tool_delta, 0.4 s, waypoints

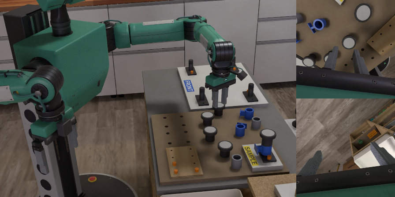R -262 611 829, 0 100 0, 46 0 89, 110. L 232 751 1307, -1 100 0, -83 -1 -56, 33. Base. Camera 942, -3 48 88, 100 5 0

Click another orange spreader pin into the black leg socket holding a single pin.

R500500500500500500500 L565625537500500500500 B500500500
